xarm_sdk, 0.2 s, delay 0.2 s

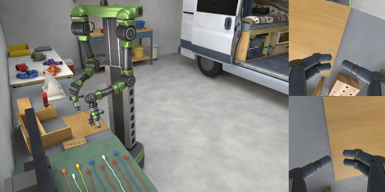R 257 -218 48, 6 12 -99, 47 87 14, 26, tips 0 -22 129, 12 22 130, -12 22 130. L 422 118 64, 0 -19 -98, 30 94 -18, 22, tips 0 20 128, 12 -19 129, -12 -20 129. Base. Camera 1551 1183 1045, -79 -44 -43, -48 88 -1
right.set_servo_cartesian([257.0, -218.4, 48.0, 172.1, -0.2, 151.6])
right.set_gripper_position(177)
right.move_thumb(0.0, -21.7, 128.8)
right.move_index(11.5, 21.7, 130.3)
right.move_middle(-11.5, 21.6, 130.2)
left.set_servo_cartesian([422.0, 118.4, 63.8, -169.7, 3.5, 162.9])
left.set_gripper_position(151)
left.move_thumb(0.0, 19.9, 127.5)
left.move_index(11.5, -19.5, 129.3)
left.move_middle(-11.5, -19.7, 129.4)
base.move(0.0, 0.0, 0.0)

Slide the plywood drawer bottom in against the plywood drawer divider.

right.set_servo_cartesian([257.1, -218.5, 47.9, 172.1, -0.1, 151.6])
right.set_gripper_position(199)
right.move_thumb(0.0, -23.8, 130.1)
right.move_index(11.5, 23.1, 130.9)
right.move_middle(-11.5, 22.9, 130.9)
left.set_servo_cartesian([423.0, 95.0, 48.2, -172.1, 0.1, 152.2])
left.set_gripper_position(201)
left.move_thumb(0.0, 23.6, 129.7)
left.move_index(11.5, -23.2, 130.3)
left.move_middle(-11.5, -23.3, 130.3)
base.move(0.0, 0.1, 0.0)
